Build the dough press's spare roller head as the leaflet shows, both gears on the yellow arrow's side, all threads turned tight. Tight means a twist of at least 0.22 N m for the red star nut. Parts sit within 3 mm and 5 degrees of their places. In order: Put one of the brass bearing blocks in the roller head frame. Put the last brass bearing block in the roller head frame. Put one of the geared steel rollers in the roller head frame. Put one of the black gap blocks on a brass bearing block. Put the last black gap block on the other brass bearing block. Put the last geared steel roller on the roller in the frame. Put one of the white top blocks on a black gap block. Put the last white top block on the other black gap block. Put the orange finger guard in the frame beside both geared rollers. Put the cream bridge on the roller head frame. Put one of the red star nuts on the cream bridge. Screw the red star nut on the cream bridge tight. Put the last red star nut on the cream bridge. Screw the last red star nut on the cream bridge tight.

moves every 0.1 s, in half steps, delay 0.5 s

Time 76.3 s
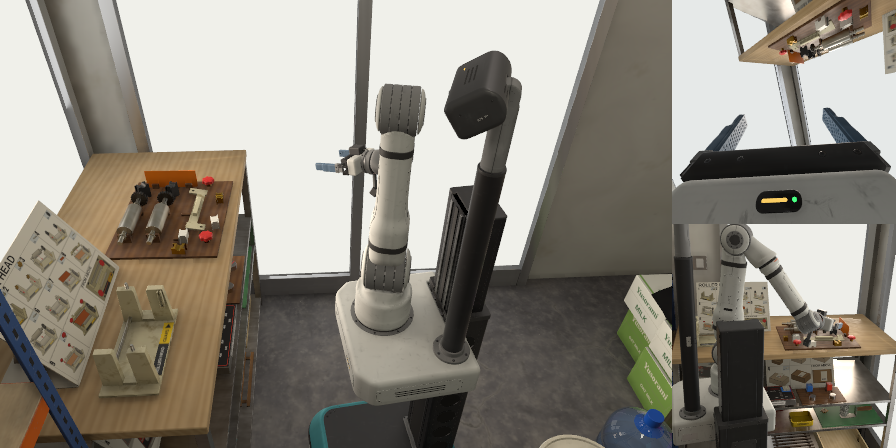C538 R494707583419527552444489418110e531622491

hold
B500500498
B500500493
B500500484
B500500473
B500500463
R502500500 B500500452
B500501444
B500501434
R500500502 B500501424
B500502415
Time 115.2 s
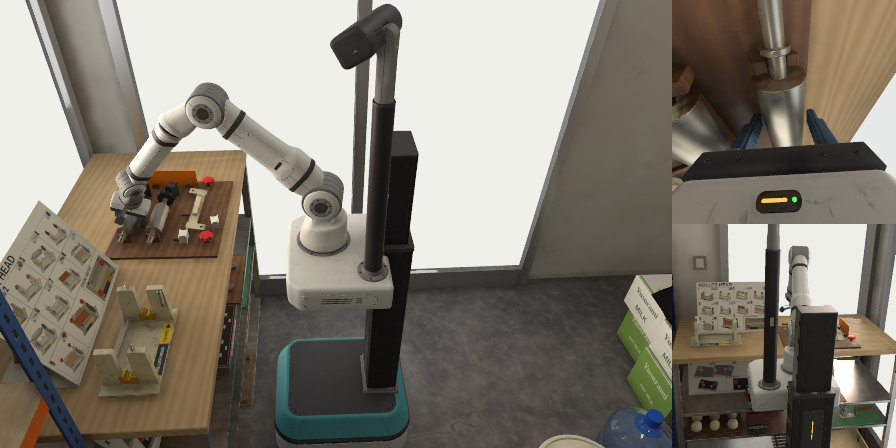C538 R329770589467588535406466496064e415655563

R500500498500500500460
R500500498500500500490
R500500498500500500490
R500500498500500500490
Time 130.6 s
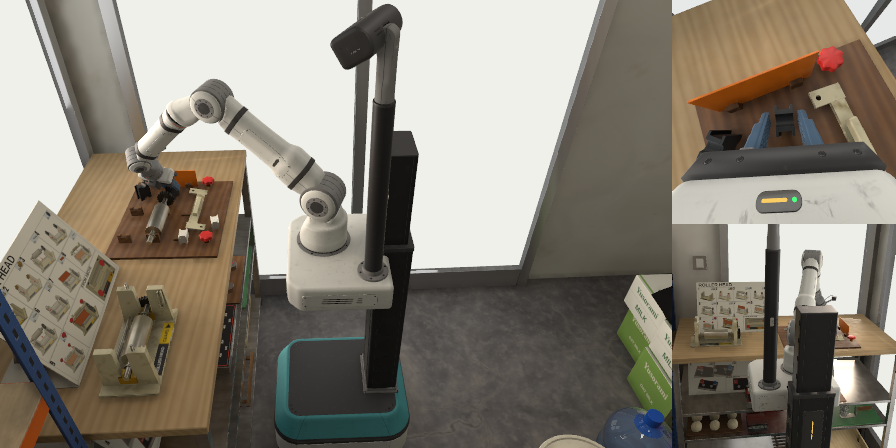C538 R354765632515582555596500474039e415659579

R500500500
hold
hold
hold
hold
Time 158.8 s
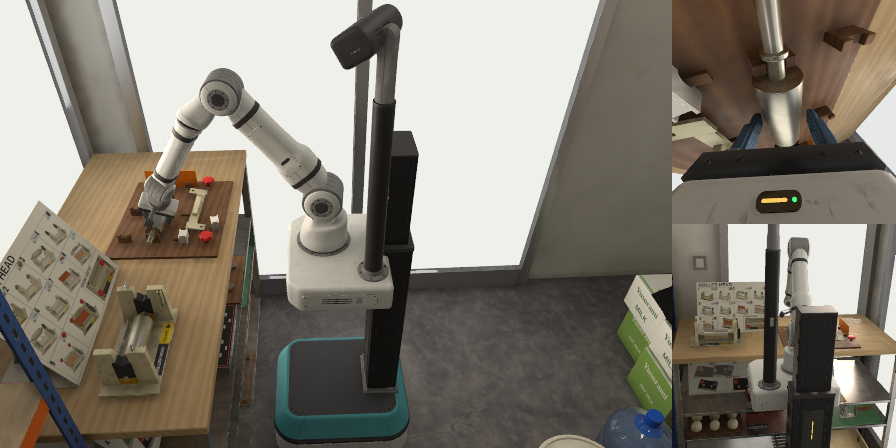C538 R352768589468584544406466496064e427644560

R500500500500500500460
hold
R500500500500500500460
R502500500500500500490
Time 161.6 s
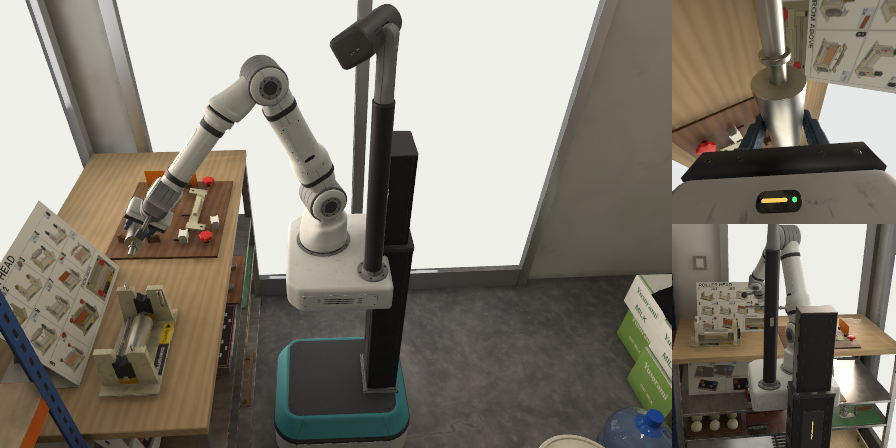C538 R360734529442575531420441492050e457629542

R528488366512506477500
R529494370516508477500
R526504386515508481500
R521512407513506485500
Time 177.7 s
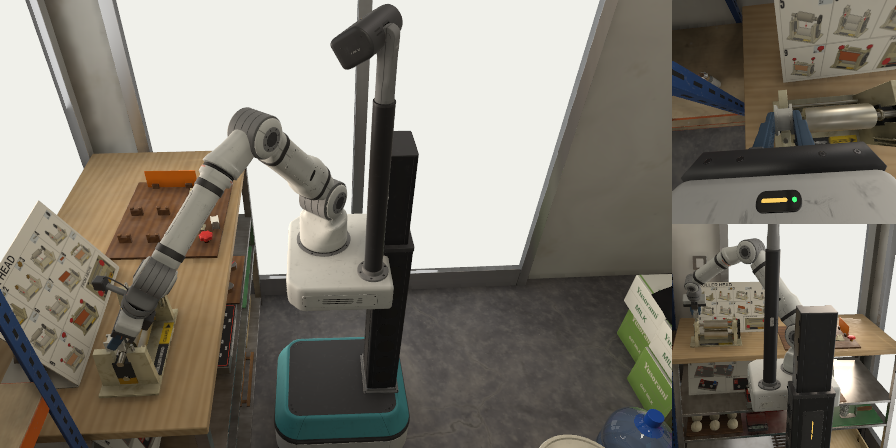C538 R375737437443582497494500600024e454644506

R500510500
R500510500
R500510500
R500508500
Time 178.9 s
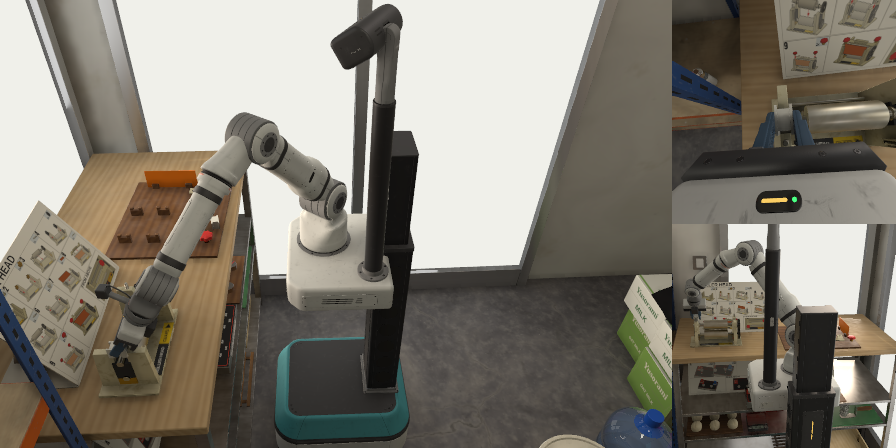C538 R374743437443582497494500600024e453646504

hold
R500508500
hold
hold
hold
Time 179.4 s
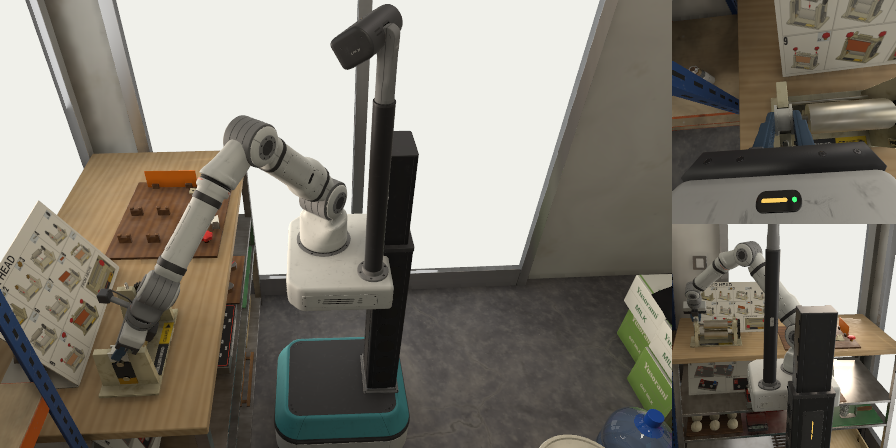C538 R374746437443582497494500600024e452647503

hold
R500500500500500500500
hold
hold
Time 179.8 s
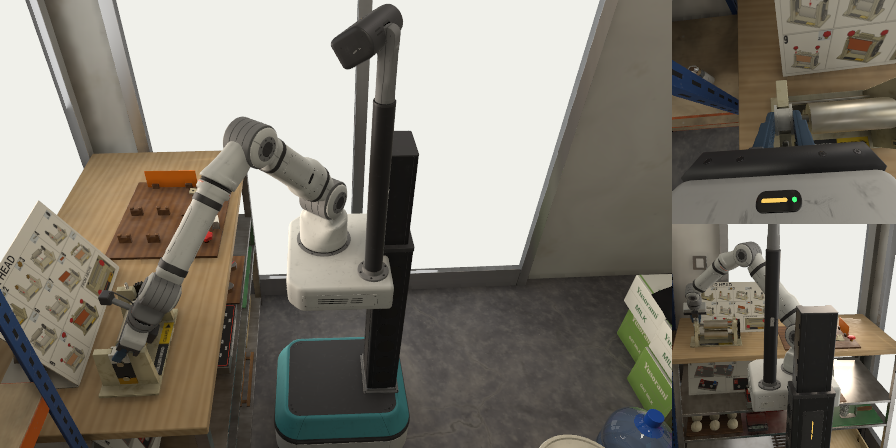C538 R374747437443582497494500600024e452647502

hold
R500500500500500500510
R500500500500500500509
hold
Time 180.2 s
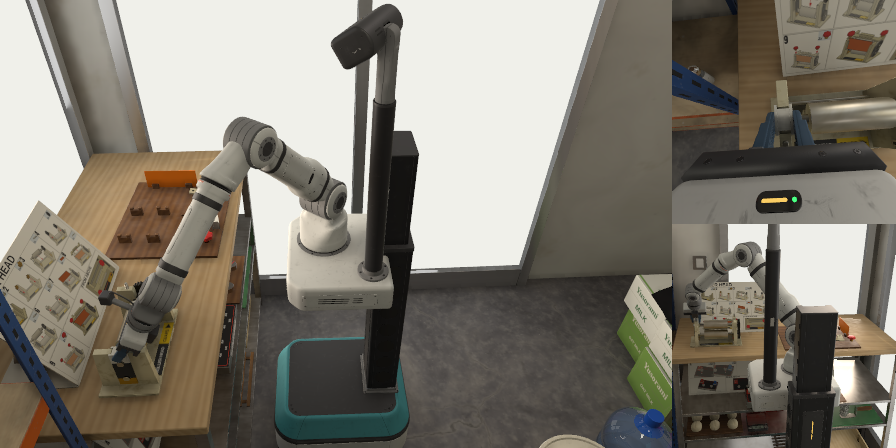C538 R374747437442582497494500600024e452647502

R500500500
hold
hold
hold
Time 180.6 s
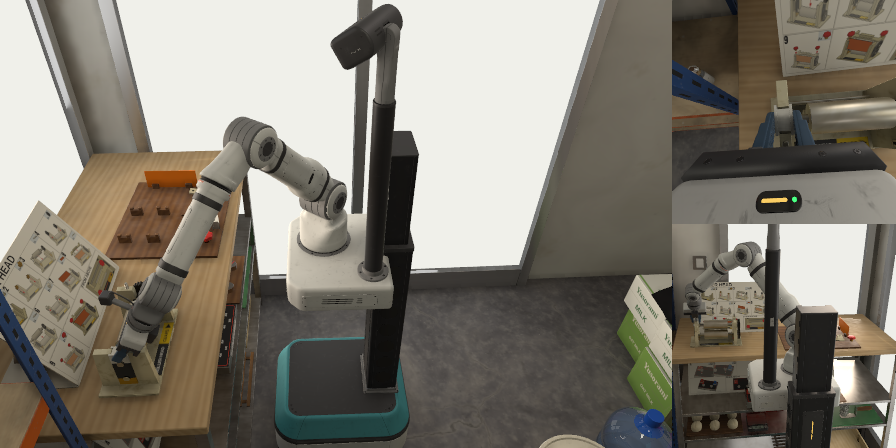C538 R374747437442582497494500600030e452647502

hold
R500474500
R500448506
R504436532498504500500
R509444565496510502500
R513460601496516504500
R517476626496520506503
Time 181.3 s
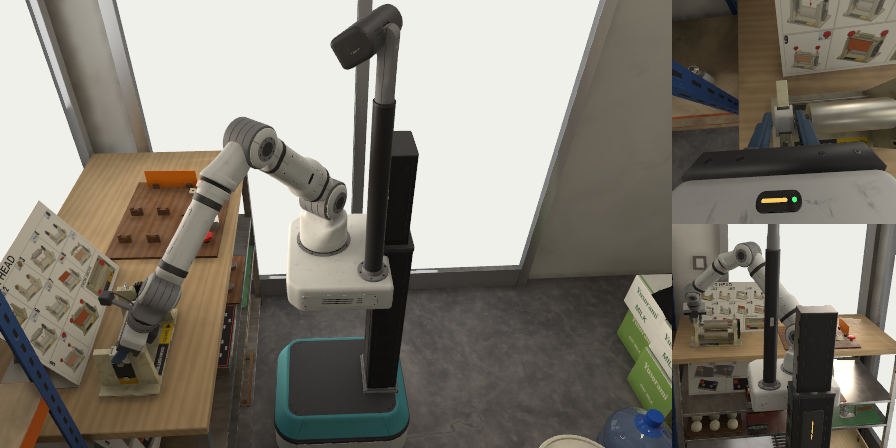C538 R374747437443582497494499600033e452647502

R520488638493522508500
R520492640493524510505
R520498640493526510500
R518502640493528510500
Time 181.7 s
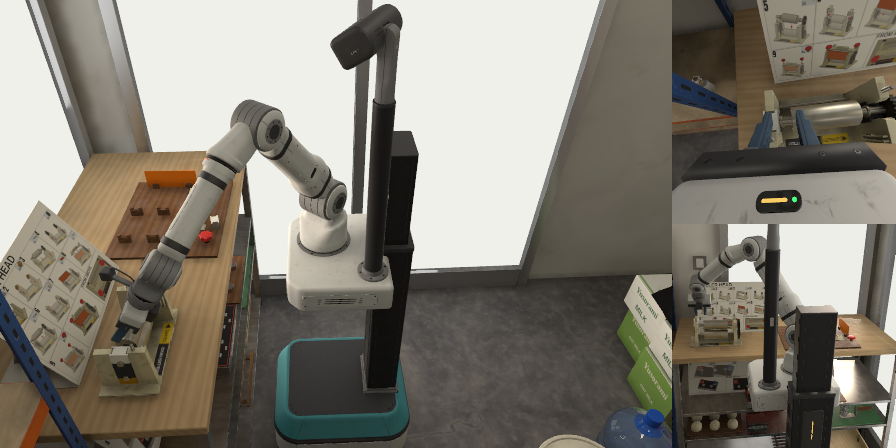C538 R376735446442581498498502600033e456641510

R520508640493530508500
R520512642495532508500
R522516642498534506500
R522520640498536502500
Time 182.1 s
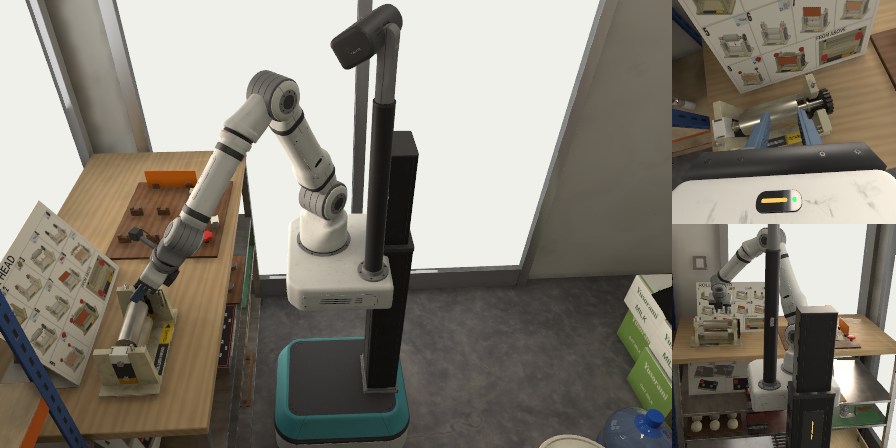C538 R380733475437578503514507599038e463631526

R522524640498540498500
R524530642500542496500
R524534640503546492500
R526538638503548490500
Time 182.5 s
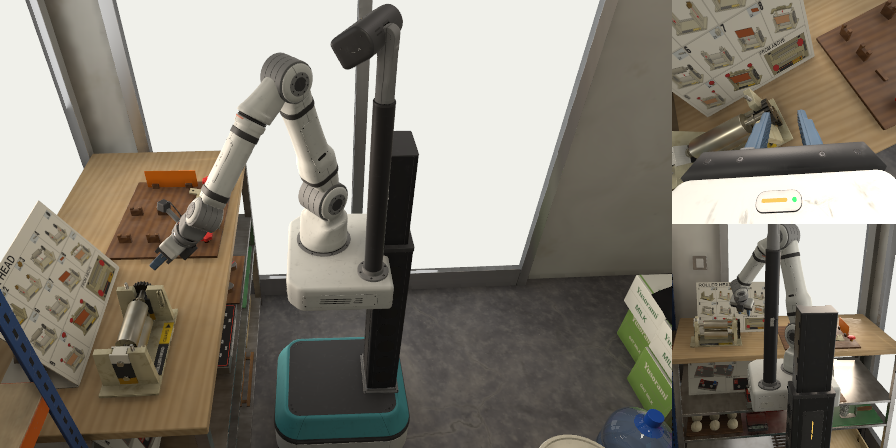C538 R384735504434574513534513593038e470625539

R526542638503550488500
R528544636501550486500
R528548634501550486500
R529550628501550486500
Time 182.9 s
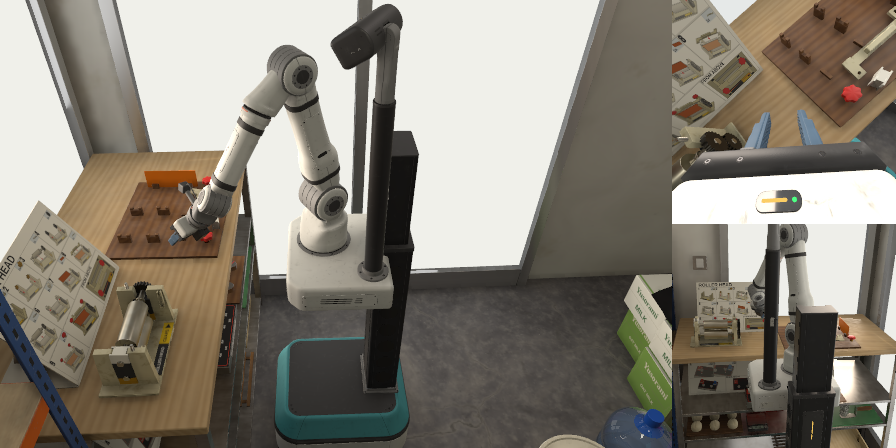C538 R389740533442576530558513580038e473624546

R524550610501544488500
R518548589499536492500
R510548559500520496500
R502546532500508498500
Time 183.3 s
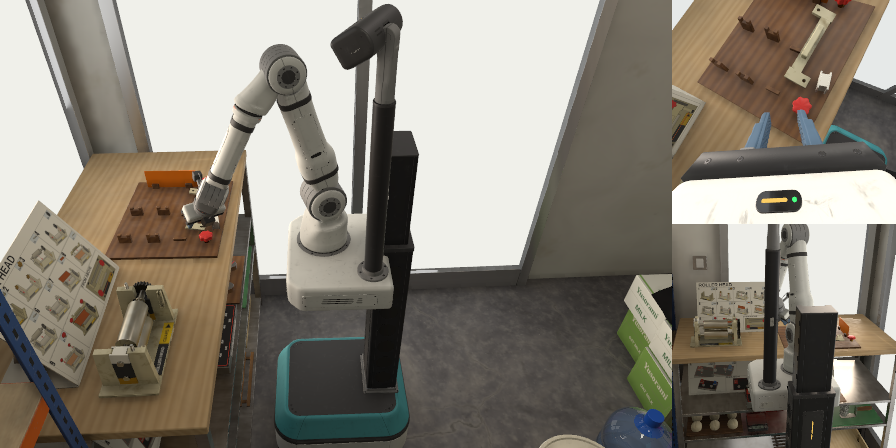C538 R395749562462580547583507555038e467625549

R497530512
R498512504
hold
hold
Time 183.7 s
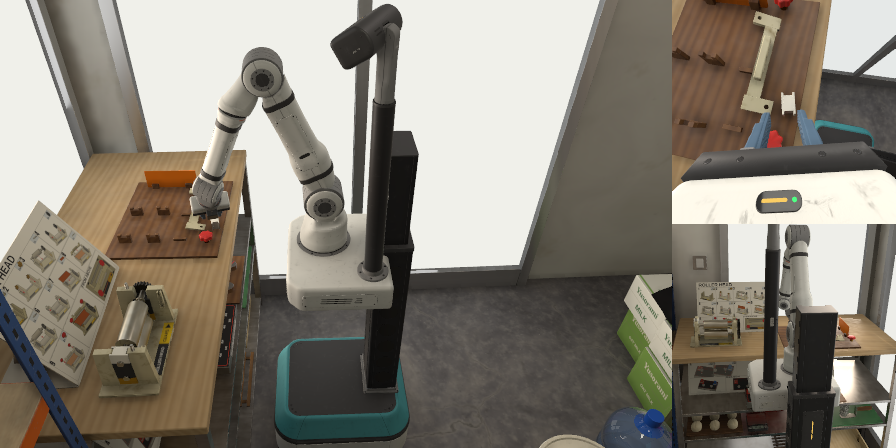C538 R399759583483582554596501529038e454628554

hold
hold
hold
R500502502
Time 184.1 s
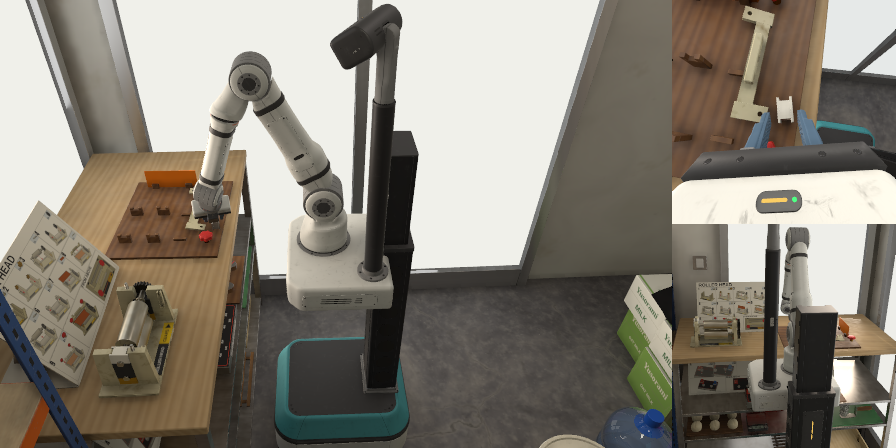C538 R399764586484582555596500528038e447632555

R500506504
R502508504502498500500
R502510504
R500510504500498500500
R500510504
R500510504
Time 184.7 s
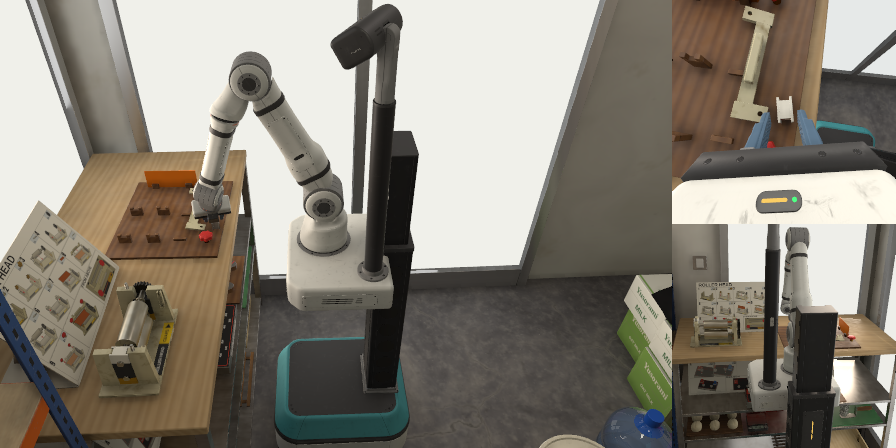C538 R399765586484582555596500528038e446632555

R500510502
R500510502
R500510504
R500508504
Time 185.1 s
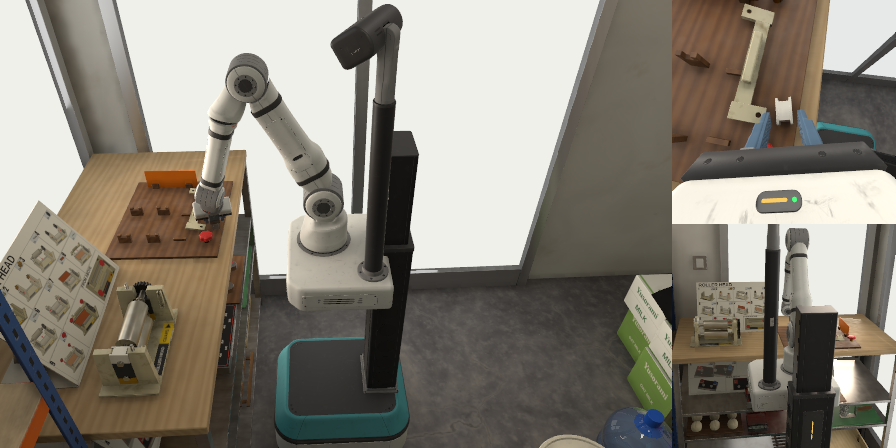C538 R399767587484582555596500529038e444633556

hold
hold
R500500500500500500462
hold
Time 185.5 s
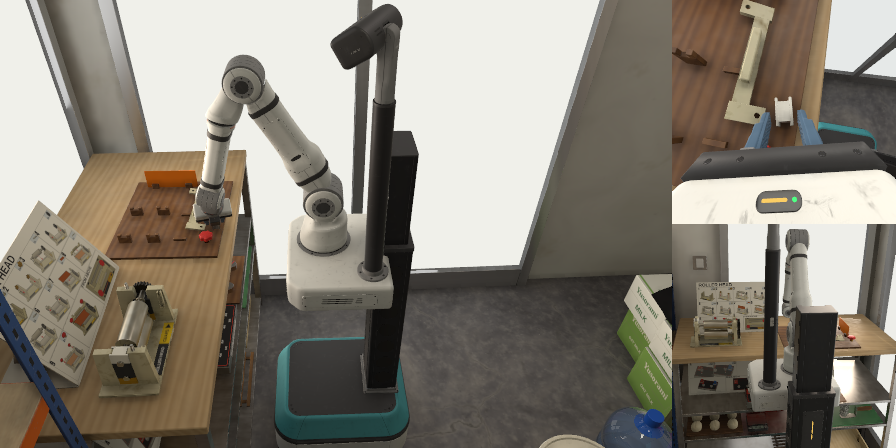C538 R399769587483582555596500529038e442634556

hold
hold
hold
hold
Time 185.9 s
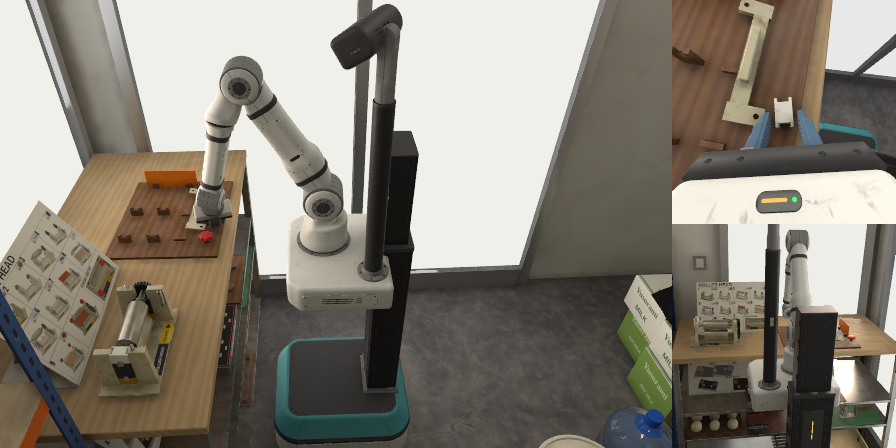C538 R399770588483582555596500529038e441635556

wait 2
R500470500
R496442494500498500500
R482432473500488504500
R462442449502474506500
R438452417501460508500
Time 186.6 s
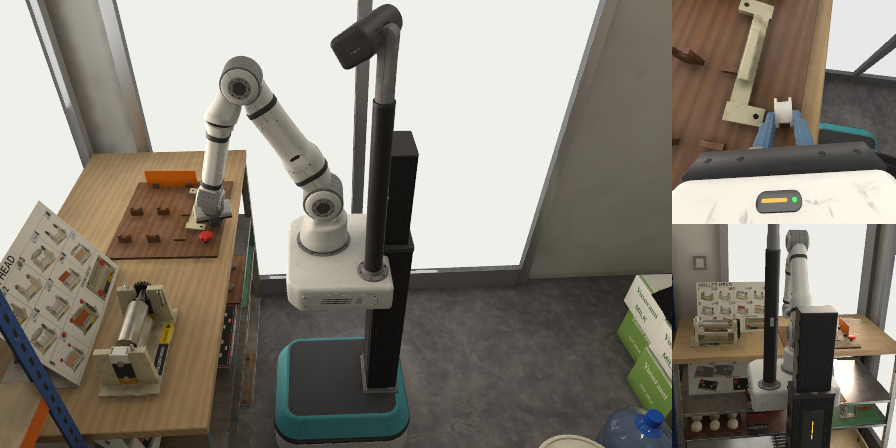C538 R399770588483582555596500529024e440635556

R425458394501450510500
R428462379501446512500
R433462371501444512500
R443464366499446508500
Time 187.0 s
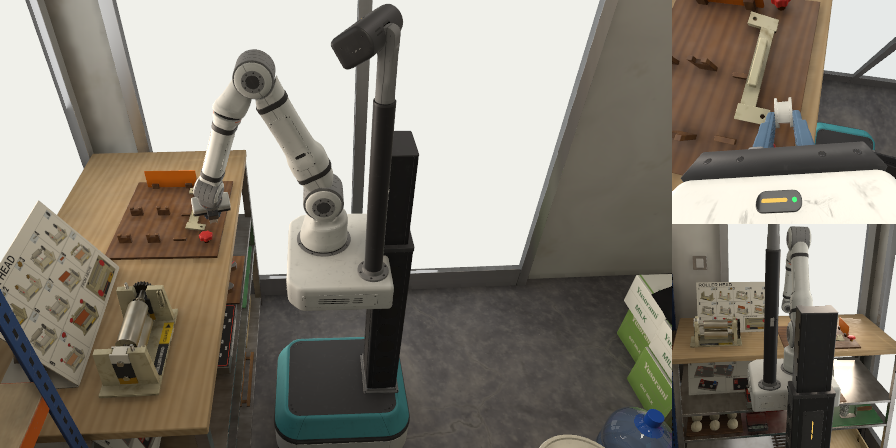C538 R398761586481582554595501532024e450630556

R454464364500448504500
R464464361500450500500
R470462359500450496500
R480460358503452492500
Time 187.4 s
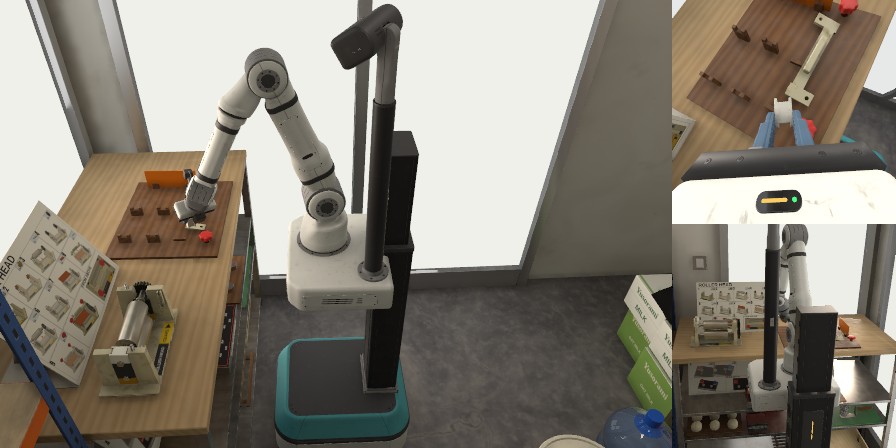C538 R384751565459579546579506561024e457627550

R488460359505452490500
R498458360505452490500
R508458364503452490500
R515466381503456492500
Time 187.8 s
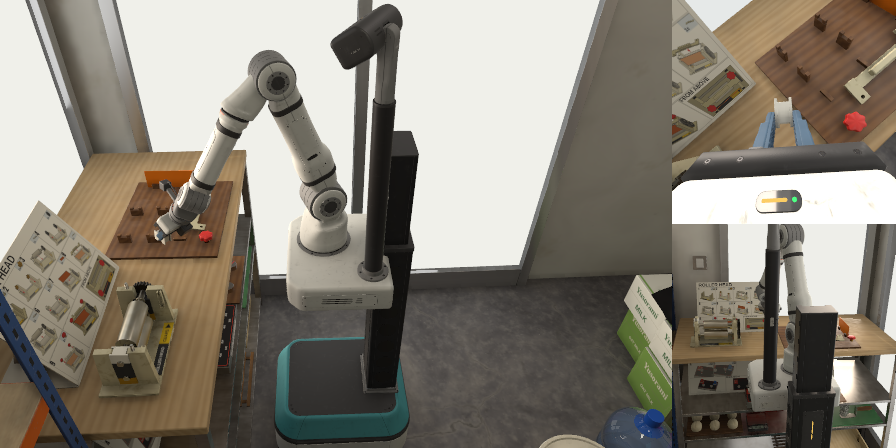C538 R374744537442577528551507586024e461627545

R515480403502464496500
R510510441500478498500
R506532476
R502530498500498500500
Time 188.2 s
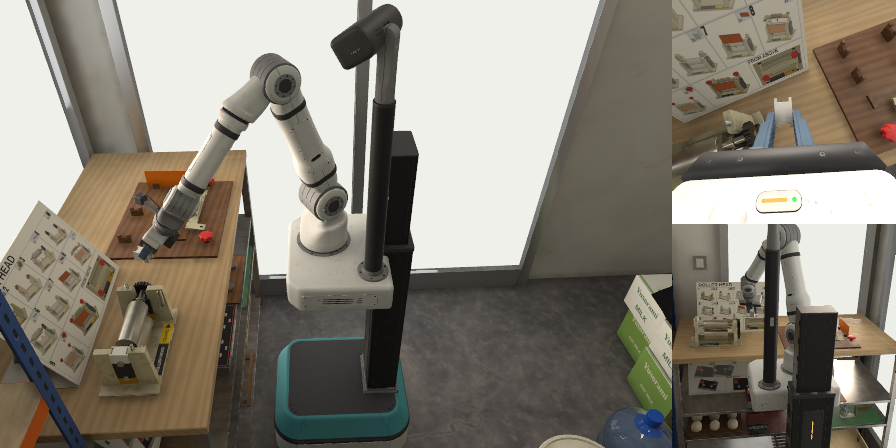C538 R371735508441580510520502598024e464627540

R500512500
hold
hold
hold
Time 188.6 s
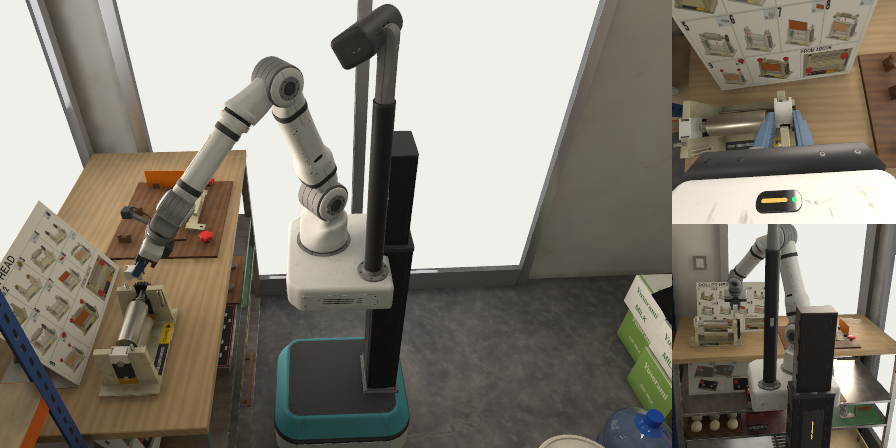C538 R374731488443582497495500600024e464627536

hold
hold
hold
hold
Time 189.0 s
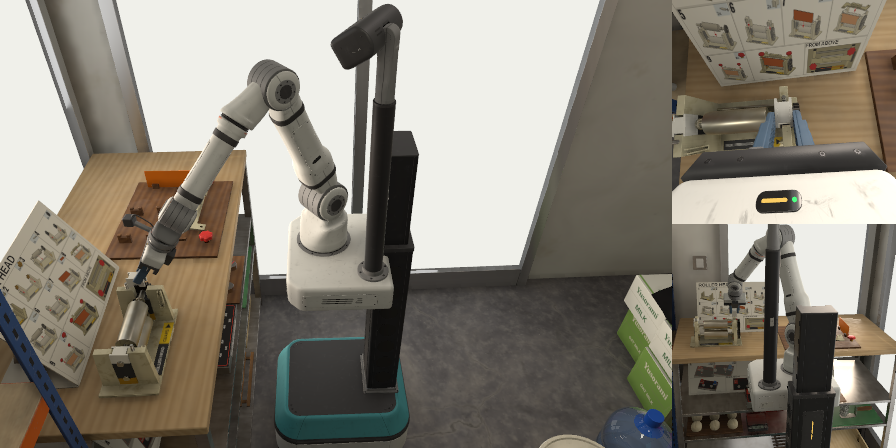C538 R374735487443582497494500600024e463628535

R500502502
R500506502
R500508500
R500510500
R502510500
R502508502
R500508500
R500510500
R500510500
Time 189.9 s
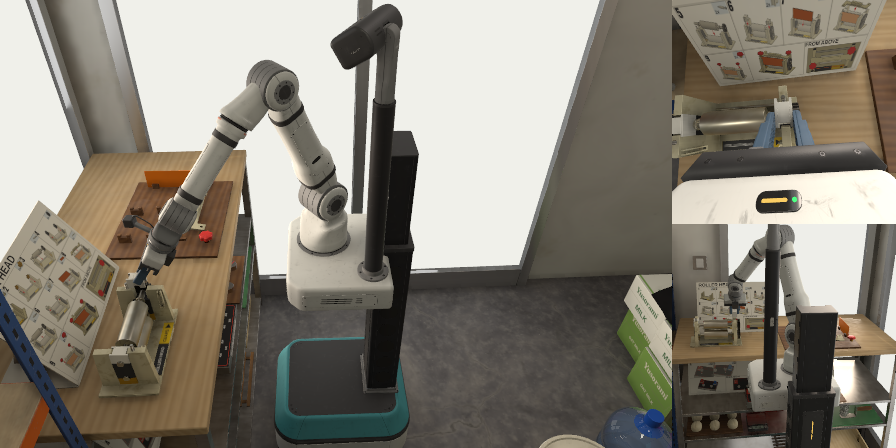C538 R374736487443582497494500600024e462628534

R500510500
R500508500
R500510500
hold
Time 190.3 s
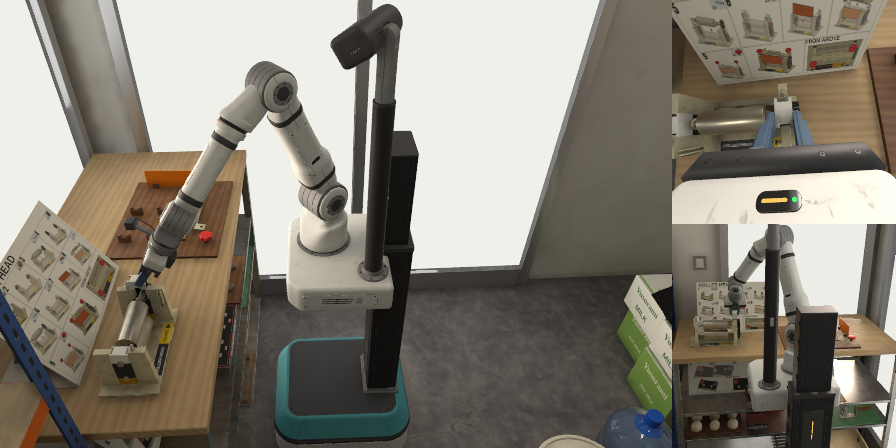C538 R374738487443582497494500600024e461629534

hold
R500500500
hold
hold
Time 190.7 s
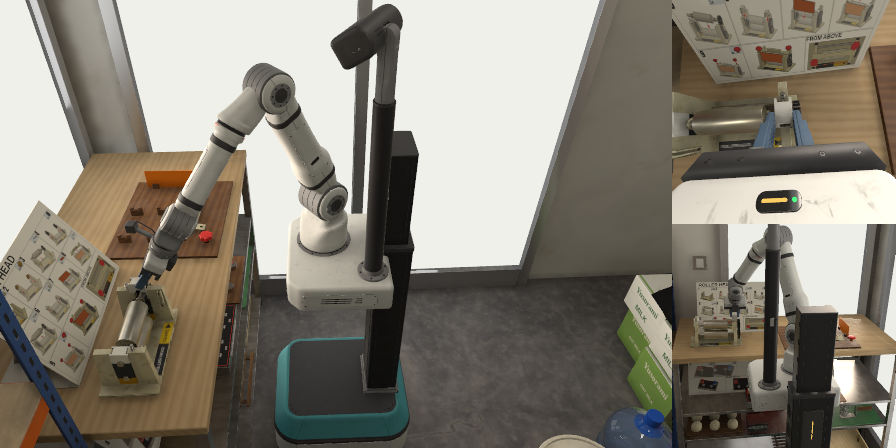C538 R374740487443582497494500600024e460629533

R500516500
R500528500
R500524500
hold
R500500502
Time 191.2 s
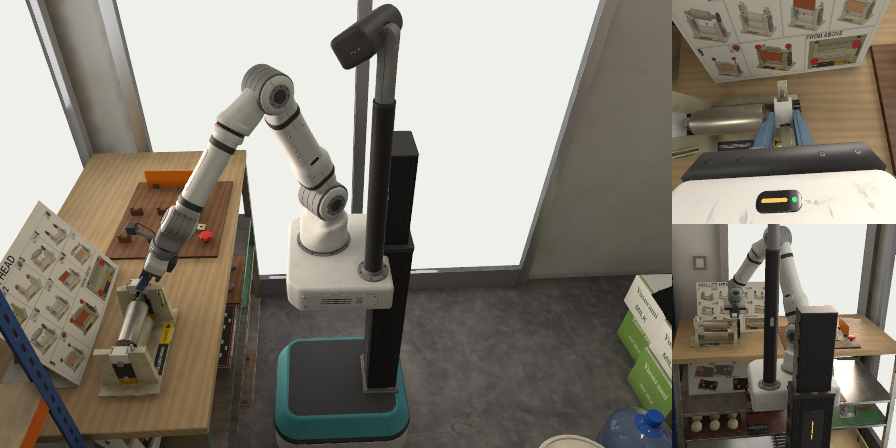C538 R374741487443582497494500600024e460630532

hold
R500502500500500500510
R500500500500500500509
hold
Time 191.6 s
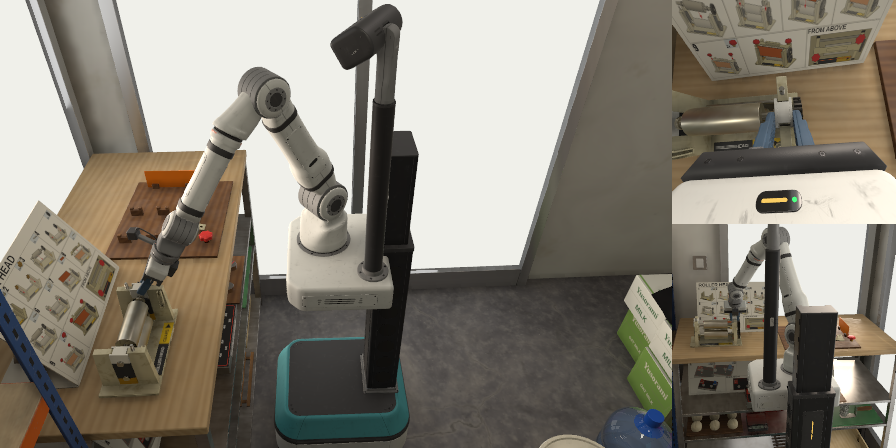C538 R374745487443582497494500600024e458631531

hold
hold
hold
R500498500
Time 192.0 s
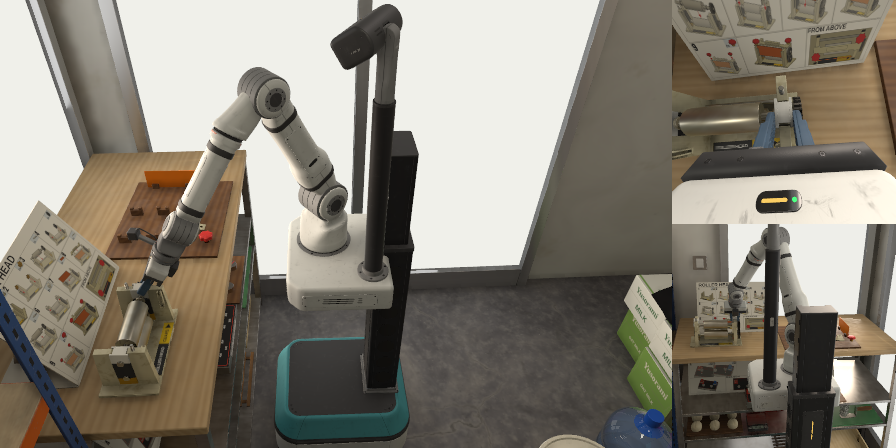C538 R374746487443582497494500600024e457631530

R500492500
R500488500
R500488500
R500490500
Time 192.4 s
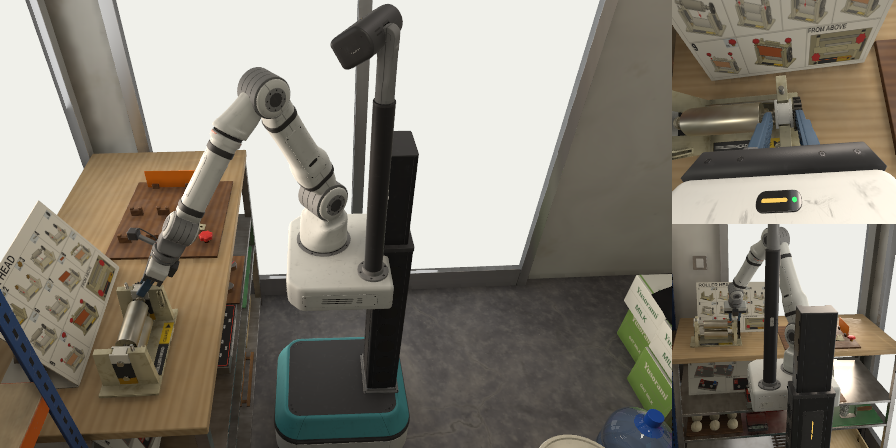C538 R374746487443582497494500600033e457631530

R500490500
R498490500
R494492500
R490496499500500500475
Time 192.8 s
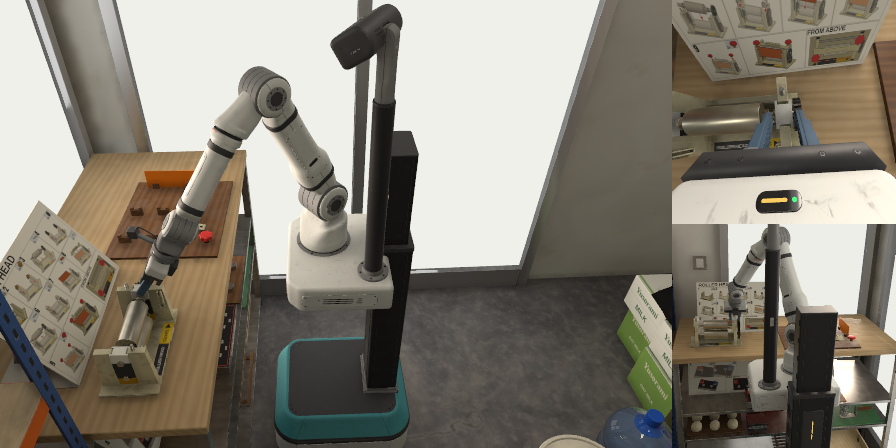C538 R374744487443582497494500600033e458631531

R488500499
R490500499
R490500499
R490500499
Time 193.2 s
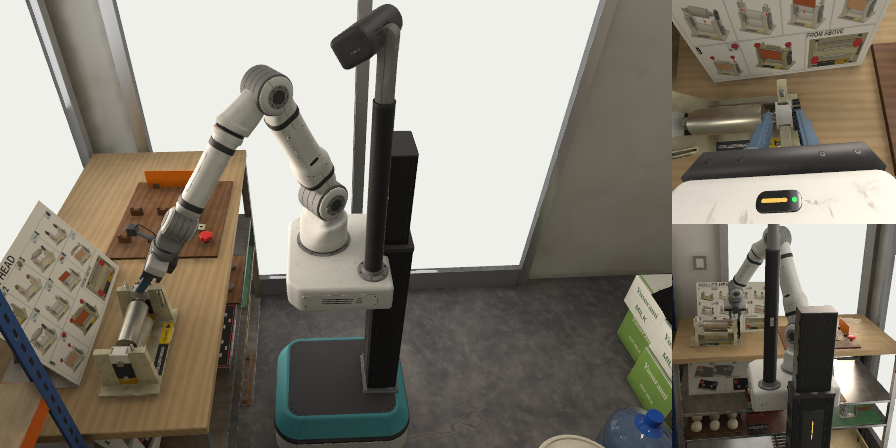C538 R374742487443582497494500600033e459630532

R488500499
R492504497
R496506498
R498508500
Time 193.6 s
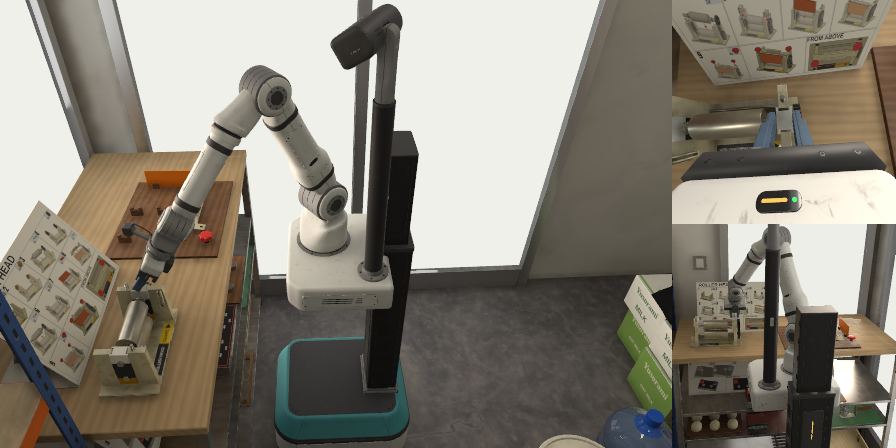C538 R372742487443582497494500600019e458630532

R500510500
R500510500
R502508500
hold
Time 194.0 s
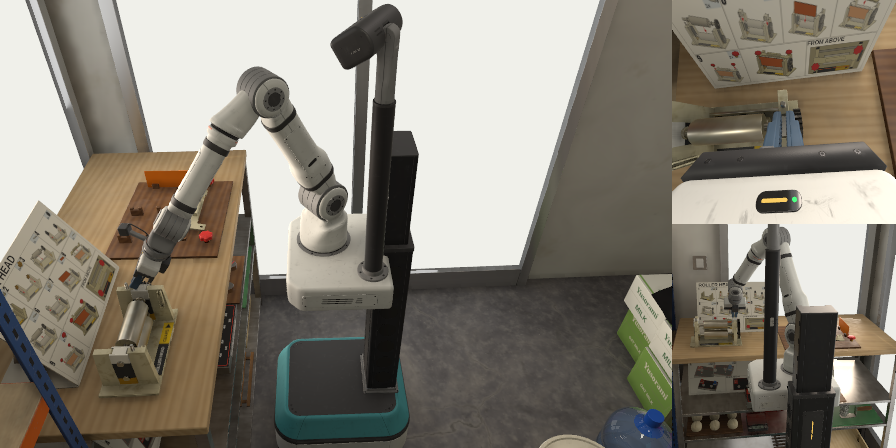C538 R369742487443582497494500600006e457631531

hold
R502480502
R499458508498504498500
R494456530492516497500
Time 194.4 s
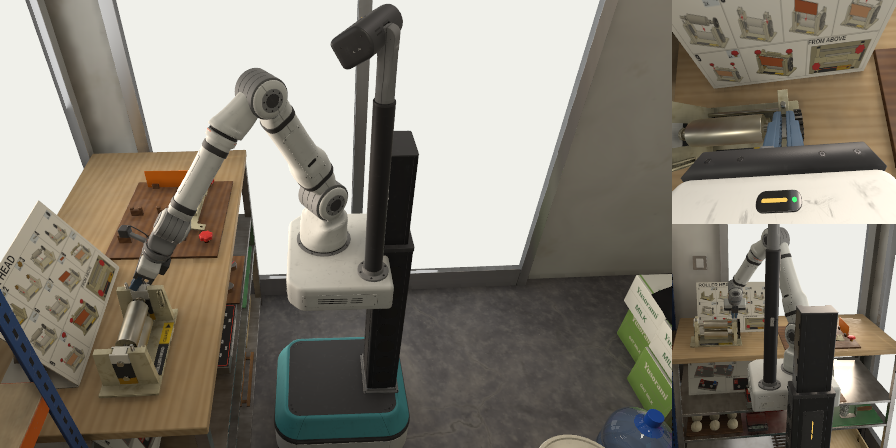C538 R369743487442582496494500600006e456632530

R490478557488528495500
R482496585482542495500
R480506605476554494504
R477508619472562496500
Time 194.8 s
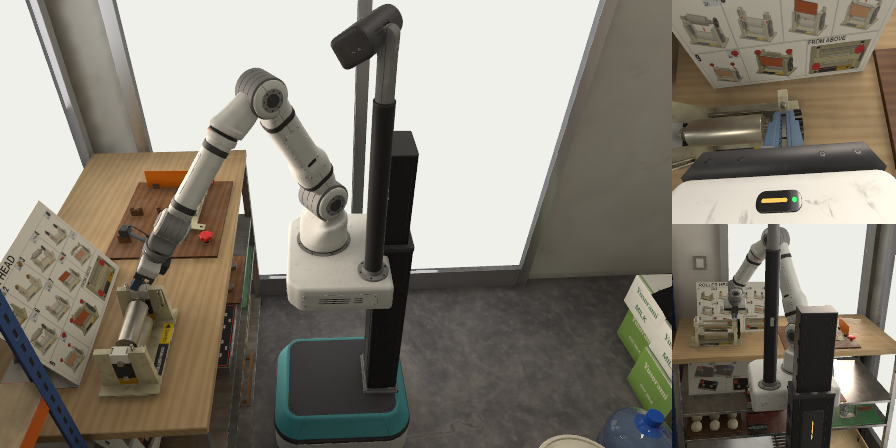C538 R369742487443582497494500600006e457631531

R475510627472566498511
R475512631470566502500
R475510631470566506505
R475508631469568508500
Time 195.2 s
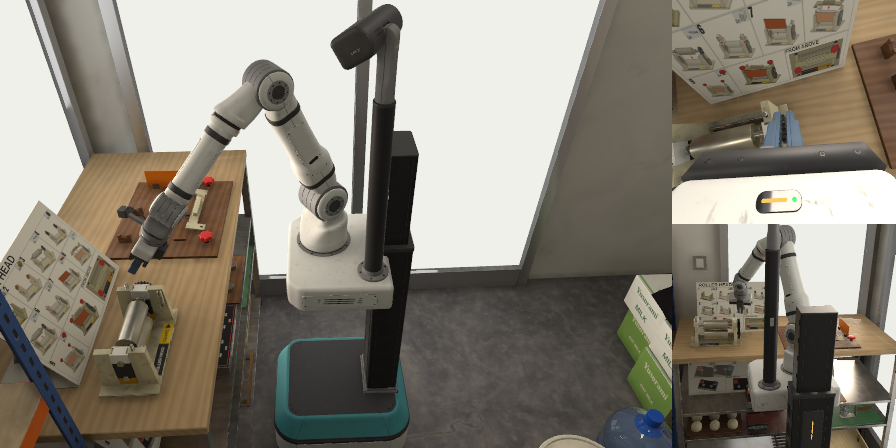C538 R367737498445583500513508599006e459629537

R473508628469568510500
R473510630469568510500
R473510630469566512500
R472510632469566510500
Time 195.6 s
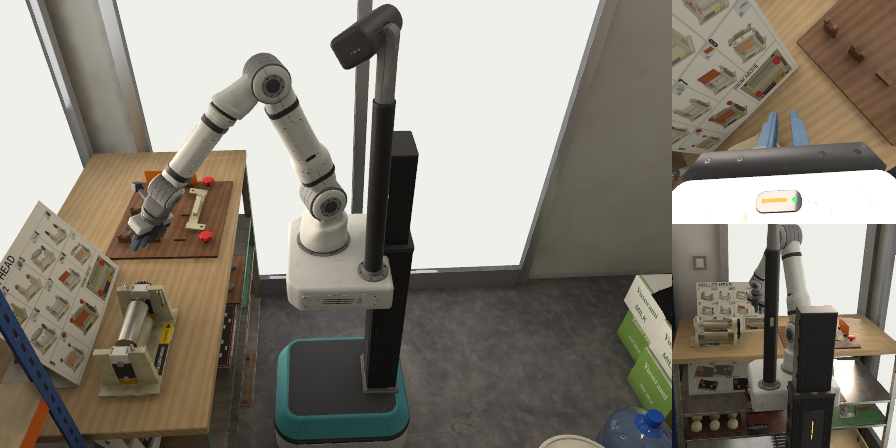C538 R362739524448585507555527579017e458628545

R472510632469568508500
R472510634470568504500
R474510635470568500500
R474510633470568496500
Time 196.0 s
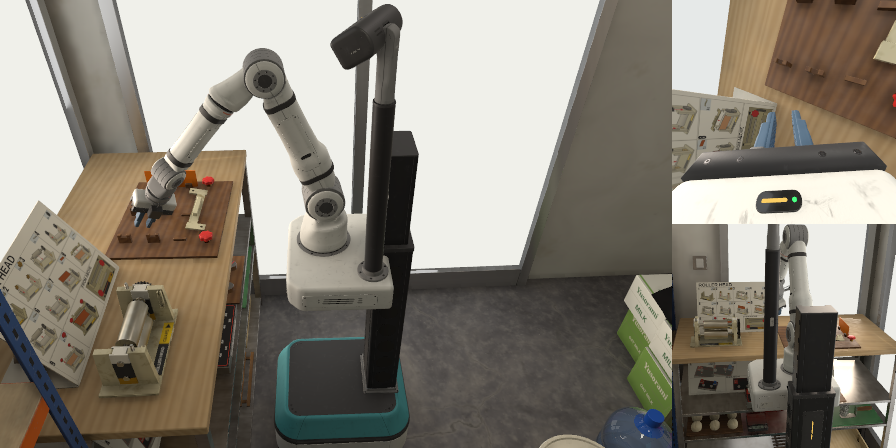C538 R357741548447584512579544543022e455628553

R477512631471568492500
R479514627471566488500
R479514625471564484500
R481512621471564480500
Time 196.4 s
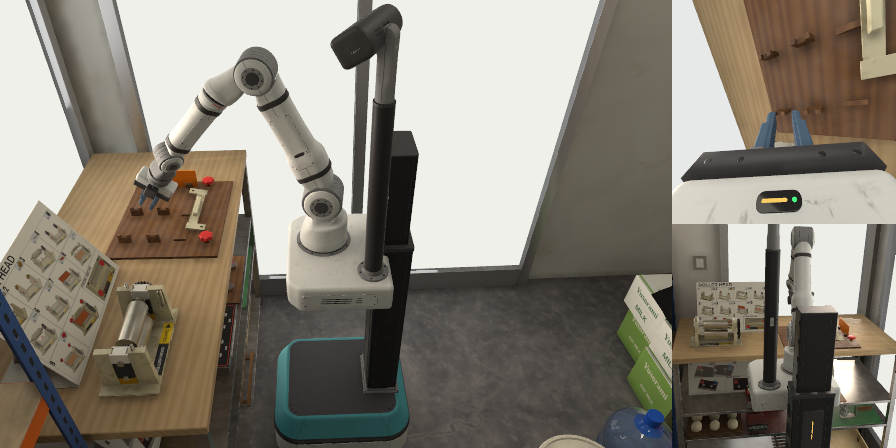C538 R352743575449584518584553490022e448631561

R481512619472562478500
R482512609475558480500
R485510597479552480500
R488508579483542483500
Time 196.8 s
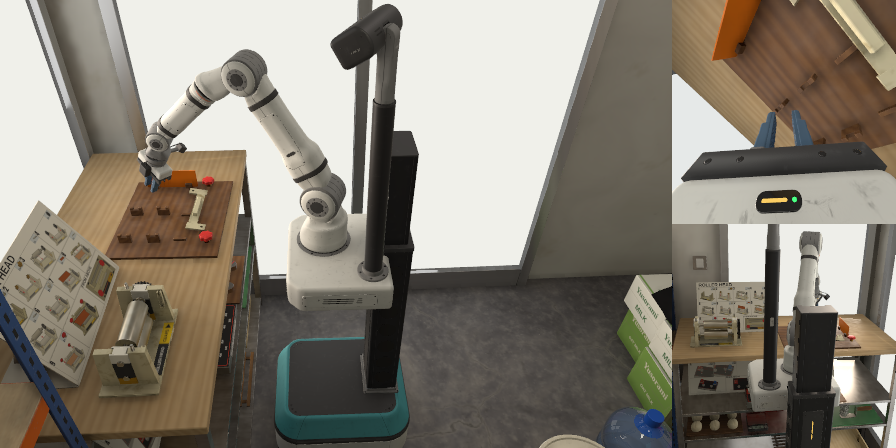C538 R347746603463591520569541440022e439637573

R489506565487534487500
R492504550491526491500
R493502536492520493500
R497502518496510496500
